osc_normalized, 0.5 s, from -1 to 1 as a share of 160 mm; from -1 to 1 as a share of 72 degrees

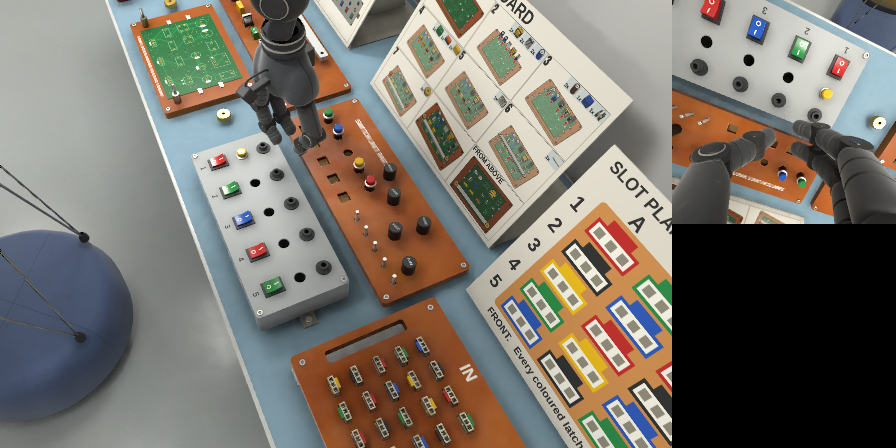R 661 -483 99, -1 1 -100, -21 98 1, 20, tips 0 -22 177, 15 20 178, -15 20 178. Base. Camera 393 -1055 779, 30 47 -83, 85 -52 1

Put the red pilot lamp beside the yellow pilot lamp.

[0.445, -0.497, -0.024, 0.003, -0.003, 0.522, 0.74, 0.000, 0.000, 0.000, 0.000, 0.000, 0.000, 0.000, 0.000, 0.000, 0.000, 0.000, 0.000]
